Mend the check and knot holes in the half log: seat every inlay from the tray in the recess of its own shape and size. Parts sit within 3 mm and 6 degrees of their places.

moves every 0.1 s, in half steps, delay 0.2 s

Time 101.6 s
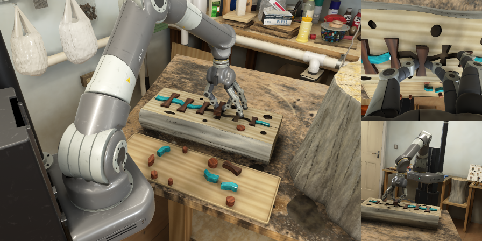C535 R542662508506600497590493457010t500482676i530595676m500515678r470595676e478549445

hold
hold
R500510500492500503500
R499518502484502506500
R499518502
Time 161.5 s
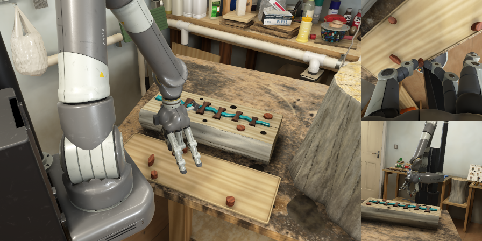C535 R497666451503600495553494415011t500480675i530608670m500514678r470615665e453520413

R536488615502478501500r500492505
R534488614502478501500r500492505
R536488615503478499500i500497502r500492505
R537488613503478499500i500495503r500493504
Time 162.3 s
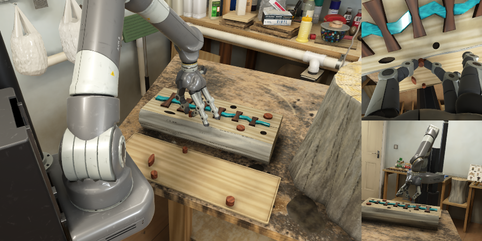C535 R513660502504600495577494437011t500480675i530604673m500514678r470598675e461540440

R535490608503480499500
R532492600503482499500
R527500585502484501500i500498501
R521512569502486501500
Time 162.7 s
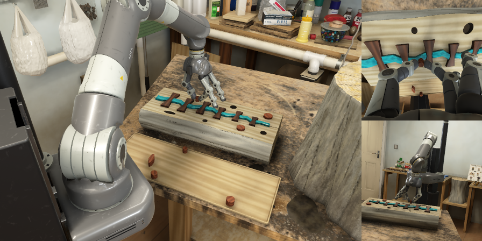C535 R520658526505600496586493450011t500480675i530602674m500514678r470598676e469556451

R516520542
R507522519503498499500
R500514504
hold
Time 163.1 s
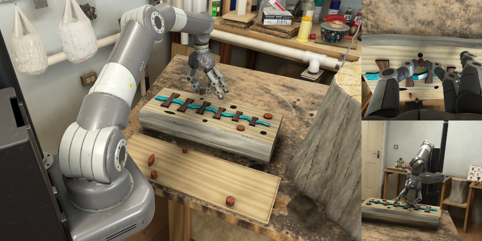C535 R525660538505600496590494457011t500480675i530601674m500514678r470598676e475568456

hold
hold
hold
hold
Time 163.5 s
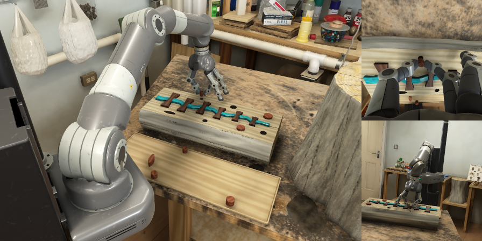C535 R525662539506600497590494457011t500480675i530601674m500514678r470598676e475569457

hold
R501510498502500501500
R501520498
R501520498502500501500
R501514498
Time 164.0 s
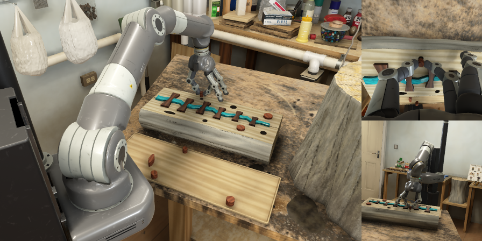C535 R525664539505600498590494457011t500480675i530601674m500514678r470598676e475568457

R501508498
R500506500
hold
hold
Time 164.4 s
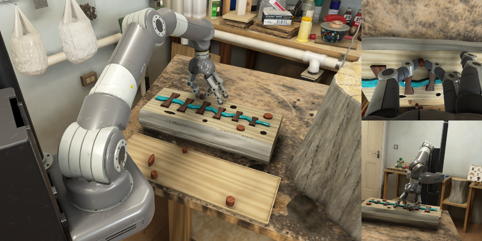C535 R525666539505600499590495457011t500481675i530601674m500514678r470598676e475569457

R501500498
R501496498
R500488500
R500482500
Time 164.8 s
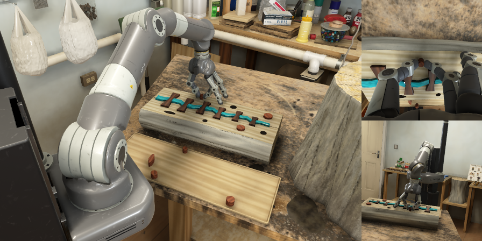C535 R525666539505600499590495457011t500480676i530601674m500514678r470598676e475569457

R500482500
R500490500
hold
R500498500
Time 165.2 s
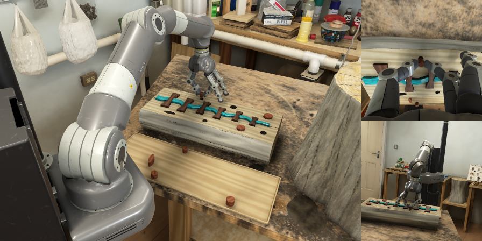C535 R525663539505600499590495457011t500481676i530601674m500514678r470598676e475568457

hold
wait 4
R501508498
R501516498
R501516498
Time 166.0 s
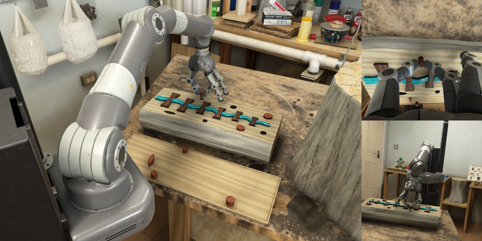C535 R525664539505600499590495457011t500481676i530601674m500514678r470598676e475568457

R500512500
R500508500
R500506500
hold
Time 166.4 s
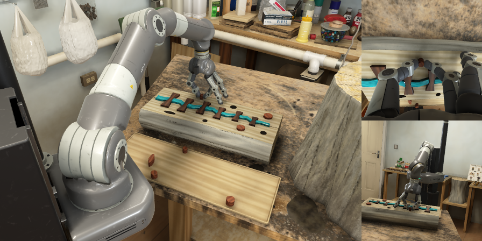C535 R525666539505600499590495457011t500481676i530601674m500514678r470598676e475569457

hold
Rt500515494m500478490r500501499
R501506498t500522490m500468483
R501508498m500467482r500500499
R500510500t500522490i500499500m500466482r500498501
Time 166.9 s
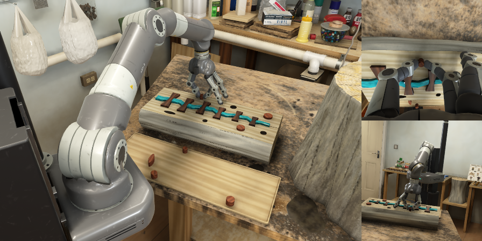C535 R525666539505600499590495457010t500481675i530601674m500514678r470598676e475569457

Rr500497501
Ri500498500
R501502498i500497501
R501498498i500496502
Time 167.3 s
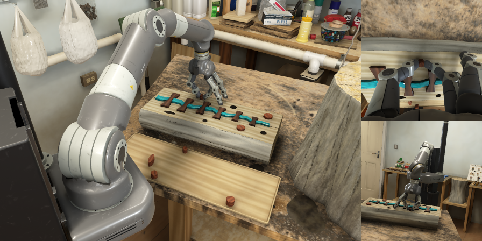C535 R525667539505600499590495457009t500482675i530599674m500514677r470595676e475569457

hold
hold
hold
Rt500517493m500474488
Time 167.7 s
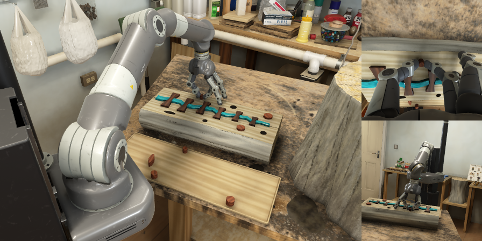C535 R525667539505600499590495457010t500481675i530595676m500514678r470595676e475569457

Rt500506498m500491497
Rt500499500m500501500
Rt500498500m500502500
Rt500497500m500503500
R500496500t500497500
R500484500m500502500
R501470498501500498500i500504498m500503500r500504498
R511468494497500492500i500516491m500503500r500515492
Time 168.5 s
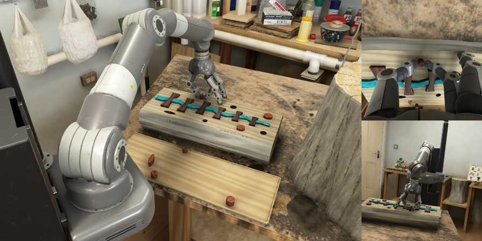C535 R525666539505600498590495457017t500478675i530595676m500518678r470595676e475569457

R522474490494500489500i500522486r500520489
R519490493493500490500i500522486m500502500r500520488
R515504496494500493500i500515489r500516489
R506514496i500509493r500510492
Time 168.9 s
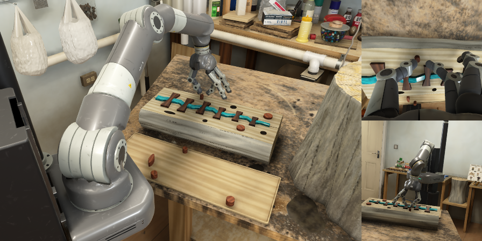C535 R527661538510599497590490457020t500477675i530607670m500520678r470607670e474567456

R501518498r500506494
R500520500t500499501r500503497
R500524500i500505496
R500528500t500496502
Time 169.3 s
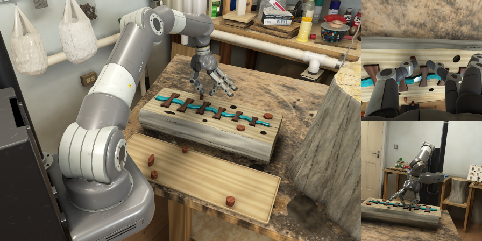C535 R529662537513599494589486457020t500478675i530620661m500521678r470622659e474569457

R498528499t500494503
R501534498t500492503
R503538497t500490504
R503538497t500488505
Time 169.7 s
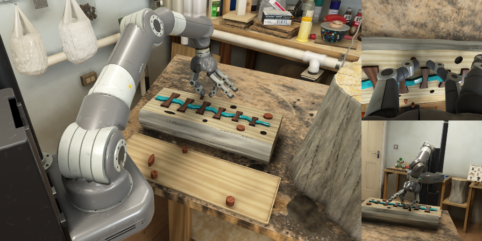C535 R529664537513599495589487457016t500483673i530624657m500521678r470624657e474570458

Rt500486506
Rt500484507
Rt500483507
Rt500481508
R502534496t500482507
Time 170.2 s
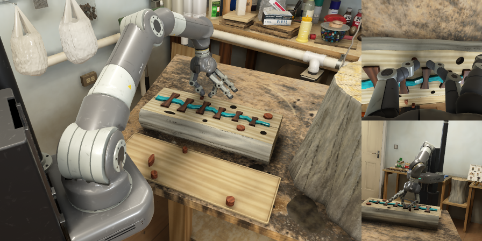C535 R529664537512599496590487457015t500483673i530625657m500521678r470624657e475570458

R498536495t500481507
R497538497t500481506
Rt500481506
hold
